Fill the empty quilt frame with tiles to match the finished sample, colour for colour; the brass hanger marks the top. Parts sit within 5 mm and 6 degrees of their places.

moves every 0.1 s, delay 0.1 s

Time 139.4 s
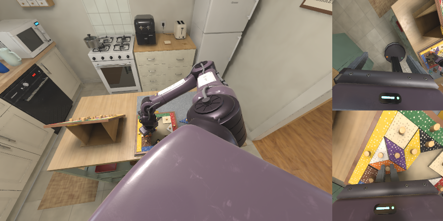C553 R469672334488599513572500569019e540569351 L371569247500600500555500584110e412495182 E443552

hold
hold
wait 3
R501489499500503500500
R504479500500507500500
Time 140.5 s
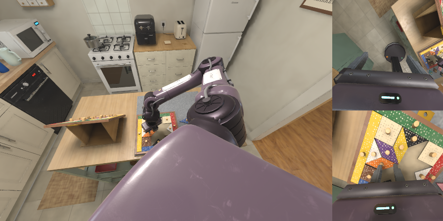C553 R477665337490599514582500557032e548564350 L371570247500600500555500584110e412495182 E443552

R554495521500518500500
R553497520500518500500
R553500519500518500500
R552502520500518500500
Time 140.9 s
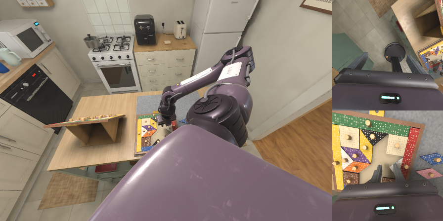C553 R499663346494599516595500532032e565551343 L371569247500600500555500584110e412495182 E443552

R552503520500518500500e522480481
R552505519500518500500
R546507517501518500500
R539508514501516500500
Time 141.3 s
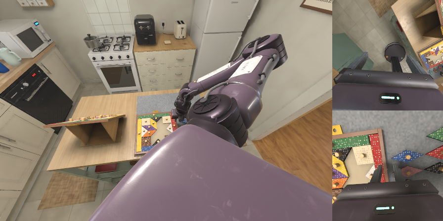C553 R522664355499599517600500504032e575541335 L371569247500600500555500584110e412495182 E443552

R528507510500511500500
R518505506500507500500
R510502502
hold
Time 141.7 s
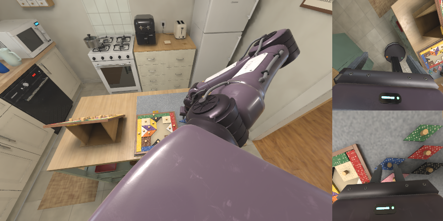C553 R535668360502599517599500486032e576538333 L371569247500600500555500584110e411495182 E443552

hold
hold
R500508499
R500516499500500499476
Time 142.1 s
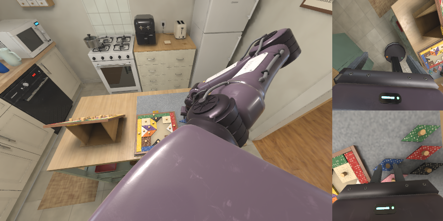C553 R536668361502598517599500485032e577538333 L371569247500600500555500584110e412495182 E443552

R500513498
R500506499
hold
hold
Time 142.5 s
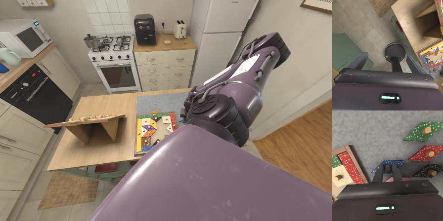C553 R536673361503598517599499485017e574541335 L371569247500600500555500584110e412495182 E443552

hold
hold
R500500499
hold
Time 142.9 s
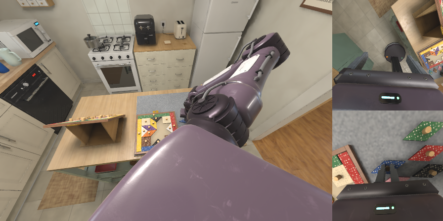C553 R536673361503598517599499485013e574541336 L371569247500600500555500584110e412495182 E443552

hold
hold
R501483498
R498468498500499500500
R483472496500492500500e507494492
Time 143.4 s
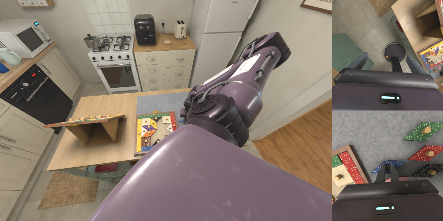C553 R536671360503598517599499485013e575540334 L371569247500600500555500584110e412495182 E443552

R466484493500483500500e500507502
R453490490500477500500
R447492486500474500500
R447495481500473500500
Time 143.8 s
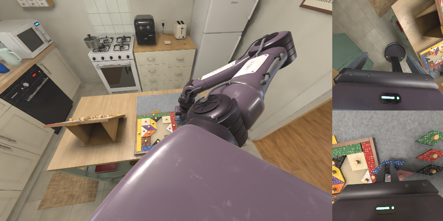C553 R522662359499598517600500508013e575540334 L371569247500600500555500584110e411496183 E443552

R450496477500473500500
R453498471500473500500
R456500467500473500500
R458503463500473500500
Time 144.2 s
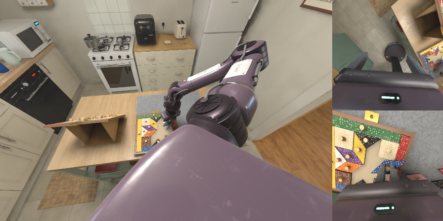C553 R500661349492599515588499548013e568549341 L371569247500600500555500584110e412495182 E443552

R460505462500474501500
R466506462500476501500
R474507466500480500500
R485512478500487500500
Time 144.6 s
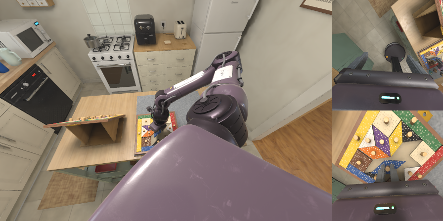C553 R483663333487598511562500578013e556560348 L371569247500600500555500584110e412495182 E443552

R494516489500494500500
R499511496
hold
hold
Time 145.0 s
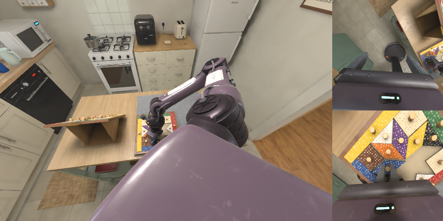C553 R478668327486599509552500586013e550565349 L371569247500600500555500584110e412495182 E443552

hold
R500501499500499500500
R500502499
R500504498
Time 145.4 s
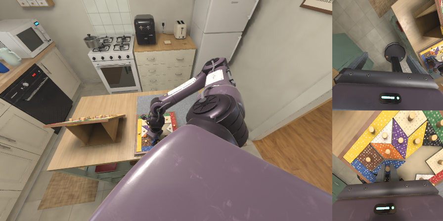C553 R478669327485599509551500586013e550565349 L371569247500600500555500584110e412495182 E443552

R500506499e494501502
R500505499
R498503498
hold
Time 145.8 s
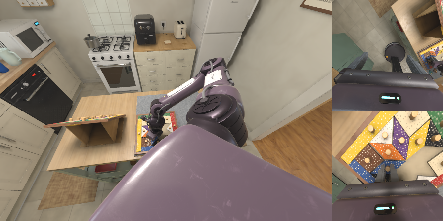C553 R478671327485599509551500586013e549566350 L371569247500600500555500584110e412495182 E443552

R500501498501500500519
hold
hold
hold
